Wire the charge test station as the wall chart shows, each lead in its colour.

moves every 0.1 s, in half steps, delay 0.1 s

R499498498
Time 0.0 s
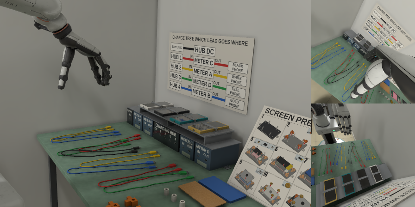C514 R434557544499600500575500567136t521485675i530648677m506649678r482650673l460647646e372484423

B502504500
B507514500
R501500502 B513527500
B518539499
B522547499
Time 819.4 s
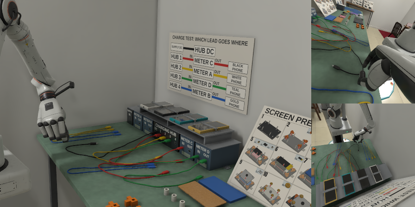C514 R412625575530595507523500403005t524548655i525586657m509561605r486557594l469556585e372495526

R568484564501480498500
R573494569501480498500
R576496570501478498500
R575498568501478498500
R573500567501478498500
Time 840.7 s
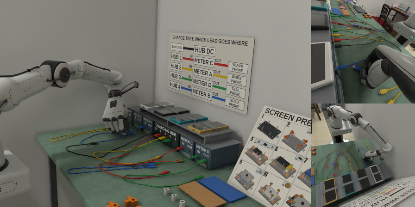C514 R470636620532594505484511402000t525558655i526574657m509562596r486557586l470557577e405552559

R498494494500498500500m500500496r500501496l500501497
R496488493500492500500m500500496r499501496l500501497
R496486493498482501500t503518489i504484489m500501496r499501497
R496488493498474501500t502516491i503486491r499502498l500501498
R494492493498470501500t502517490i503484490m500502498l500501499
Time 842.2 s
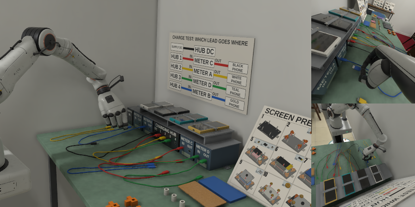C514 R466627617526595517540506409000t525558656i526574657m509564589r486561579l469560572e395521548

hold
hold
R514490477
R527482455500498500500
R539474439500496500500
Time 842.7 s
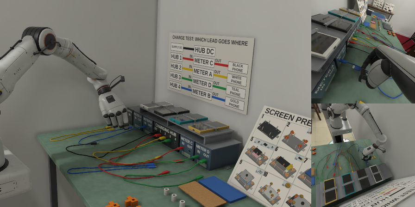C514 R468627614526595517540505409000t525558656i526574657m509564589r486561579l469560572e395521548

R545472429500496500500
R549474422500496500500
R552478417500496500500
R555484416500494500500
R558488417
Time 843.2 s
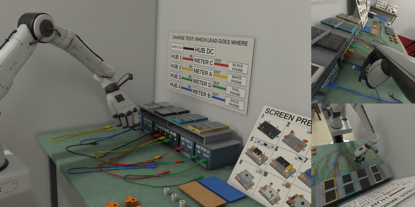C514 R481621595524595519545506411000t525558656i526574657m509564589r486561579l469560572e398509535

R558494417498496499500
R562498416498496499500
R564502424499496498500
R568506431499496498500
R564510440499496498500
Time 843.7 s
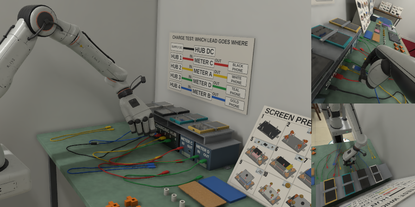C514 R500621572523595520550506413000t525558656i526574657m509564589r486561579l469560572e405503522

R560512448499496498500
R549520461499496498500
R540528478
R530524496
R523514508
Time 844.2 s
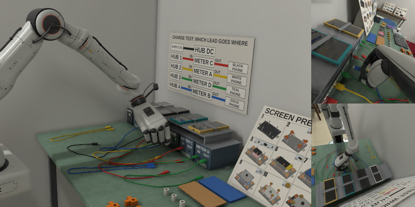C514 R513626563523595521552506415000t525558656i526574657m509564589r486561579l469560572e411505519

R510504507
R502500501
R499498498500500500500
hold
hold
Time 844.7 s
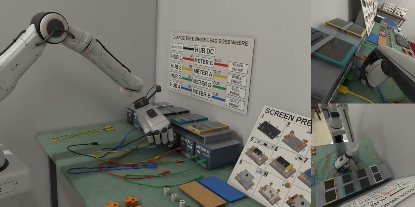C514 R515628564523595521552506415000t525558656i526574657m509564589r486561579l469560572e413508521

hold
hold
hold
R500498500510498506500
R502500499518498512500
R503498497521498515500
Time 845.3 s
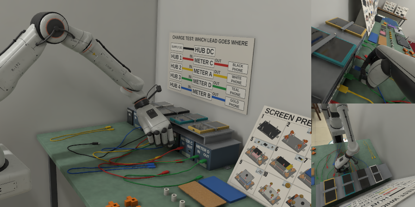C514 R515628565521595523552509415000t525558656i526574657m509564589r486561579l469560572e413508520

R504498499521498515500
R502496499515498508500
hold
hold
hold
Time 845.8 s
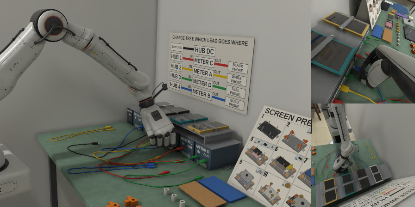C514 R515628566513592536552525418000t525558656i526574657m509564589r486561579l469560572e415506516

R501498498
R504498499
R507498502
R507498504
hold
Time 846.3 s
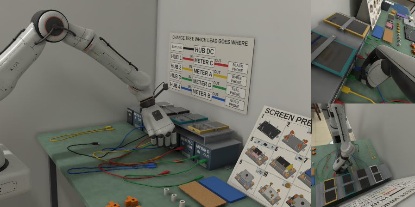C514 R517627566513592536552525418000t525558656i526574657m509564589r486561579l469560572e415507516

Rt503518489i504483489
Rt503520488i504482488
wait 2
R501498504495504497500
R502496506490506493500
R503496510487506489500
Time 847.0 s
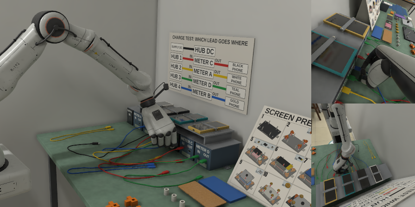C514 R517628566514593534551522417000t525558656i526574657m509564589r486561579l469560572e416507517

R505496511487508489500
R505496509
hold
hold
hold
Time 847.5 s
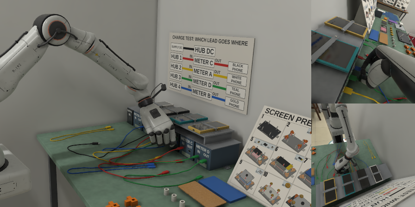C514 R517628567521594526548514413000t525558656i526574657m509564589r486561579l469560572e415510521

R508496506
R513496509
R513494509
hold
hold
R502498499t503517489i504484489m500499502r500500501l501499501
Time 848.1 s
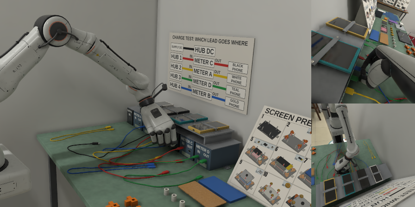C514 R518627568521594526548514413000t524558655i526574657m509564589r486561579l469560572e416510521

R497500497t501507494i501495494m500497505r500499502l502497503
Rt500494498i499507498m500499509r500497508l501497509
R498498499498500499500t500490500i499511500m500499509r500497512l501498507
R496498499493504496500t499489501i498512501r500498510l500499505
R494500500488508493500t500493501i499506501m499500503r500499506l500500502
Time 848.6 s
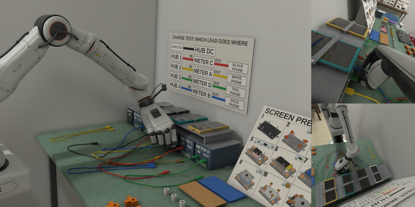C514 R518627567522595524548511413003t524549655i525584656m509562599r486557591l470556580e416510522

R492502500485510492500t500498500m499500503r500500503l500500502
R494502502485508492500i500499500m500500503l501500502
R496500501490506494500t500501500m500500503l501500503
Rm500500503
Rm500500503l500500502
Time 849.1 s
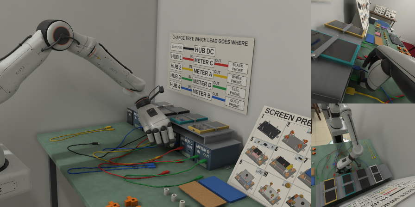C514 R517628567528595513542499409005t524547655i525586657m509562603r486557594l470556584e416514527

hold
hold
hold
R472478504500504500500t500501499i500499499
R444460507500508500500t500504498i500496498m500500498r500500497l501500498
R420462512502510499500t500501500i500498500m500500501r500500499l501500500
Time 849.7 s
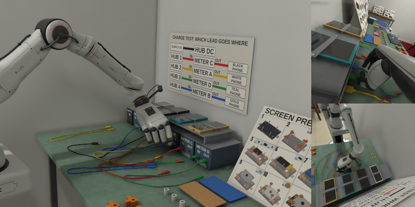C514 R513625568529595512540500409004t525548654i525586656m509561605r486557594l470556585e415513527

R408482513500512500500t500503499i500496499m500500498r500500498l501500498
R403494517500510500500t501505498i501494498m500500496r500500496l500500496
R399498516501510502500t500499501i500501501m499501501r500500501l500500501
R398500514499512502500
R400500515499512502500m500500503l500500503
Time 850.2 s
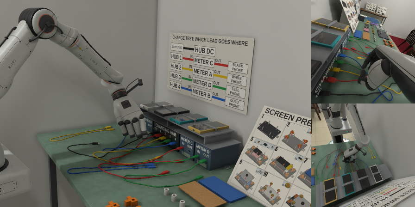C514 R486622572531595509530500405001t525551654i526584657m509562604r486557593l470556584e400504527

R399500516501510502500m500500502
R400498514501510502500m500500501
R402498513501510502500
R400500515501512504500
R398500514501512504500
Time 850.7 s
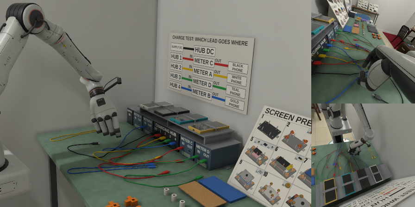C514 R461622576532595507522500402003t524549655i526585657m509562605r486557594l470556584e392501529

R400500514499510502500
R400498514499510502500
R402500515501510502500
R414510512501510502500
R424520509501508504500
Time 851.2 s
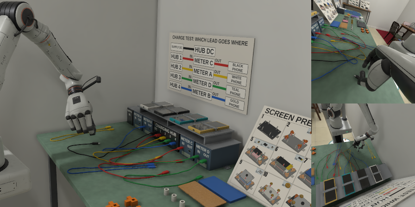C514 R434622581532595504512500401003t524549655i526585657m509562605r486557594l470556584e382500531

R440528507501506504500
R455530504501506502500
R476520503
hold
hold
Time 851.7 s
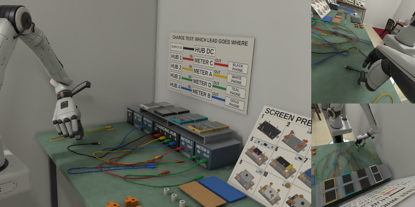C514 R422628583532595502507500400003t524549655i526585657m509562605r486557594l470556585e378503536

hold
R520508498501502502500i500499500
R541518499501506502500
R548524499501506504500
R539522499502506501500
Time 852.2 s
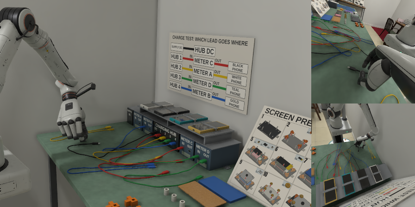C514 R429632583530595501504500400003t524549655i526584657m509562605r486557594l470556584e382506538

R522522498
R506520498
hold
R499500498
hold
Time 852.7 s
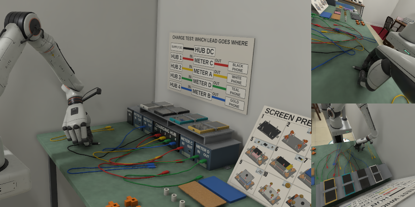C514 R432636583530595501502501400003t525549654i526584657m509562605r486557594l470556585e384508540

hold
R502500499
Rt500502500i500497500
R502500499498500499500t500504500i500495500
Rt500504500i500495500
R499500498500500500500t500504500i501495500
Rt500503500i501495500
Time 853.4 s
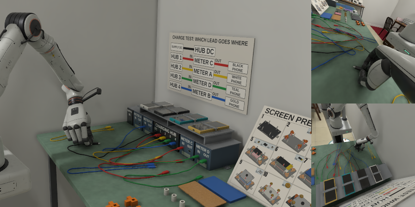C514 R432636583531595500502500400000t525552654i526580657m509562605r486557594l470556585e384509541

Rt499503500i500495500
Rt500502499i500497498
Rt501509495i502491494m500500496r500500497l501500497
Rt502516491i503484490m500499495r500500496
Ri503485492r500500496l501501496
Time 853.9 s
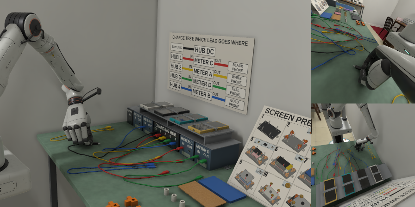C514 R432636583530595500502500400000t525556653i527575655m509562603r486557592l470556583e384509541

Rt500510495i500490495m500500495r500500496l501501496
R499488496t499507497i499494497m500500495r500500496
R497478497m500500496r500501496l501501497
R496468499i501493497m500500496r500501496l500501497
R496468499m500500496r499501496l500501497
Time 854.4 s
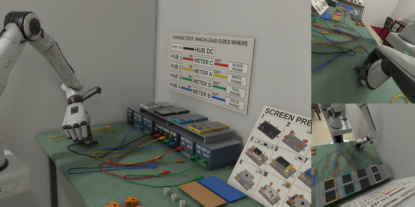C514 R432634583530595501502500400000t525556654i527574656m509561596r486557586l470557578e384507540

R496480499m500500496r499501496l500501497
R499492498t501509496i502492496m500501497r499501496l500501497
R501498498m500501497l500501497
Rm500502498r500502498
Ri501492496m500502498
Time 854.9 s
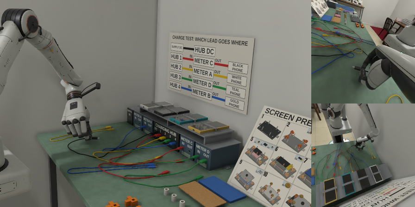C514 R431630583530595501502500400000t525556655i527574656m509562591r486559580l469559573e383506538

R502496501r500502499
R514492515504496501500
R530486531509492502500
R543480544513488503500
R552476554516488504500t501510495i501491495
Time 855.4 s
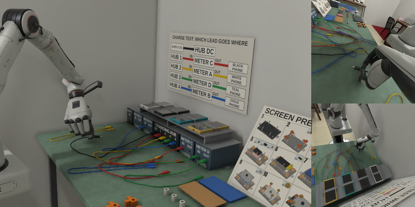C514 R434628587530595504505503400000t525556655i527574657m509564589r486561579l469559572e384506538

R557472561516486504500
R560472564518484503500t501512494i502489494
R555476570520484505500t502513493i503488493
R550480573520484505500t502515492i503486492
R542484582520482505500t501517491i501484490
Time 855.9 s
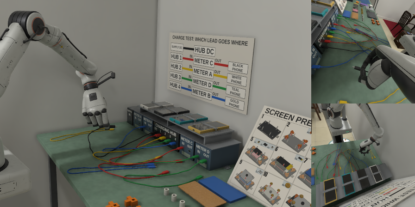C514 R449622606523595522517518403000t526556655i529574657m509564589r486561579l469559572e389508538

R533490586520482505500t500519489i500483489
R523496591520484505500
R515502591519484507500
R507508585519484507500
R500512575519484507500
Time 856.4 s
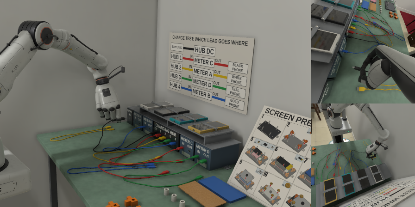C514 R457620631513591540530535411000t525557655i527573657m509564589r486561579l469559572e394517545

R496514566519484507500
R497514555519484509500
R500520546514488506500
R505522540
R509522531504498501500
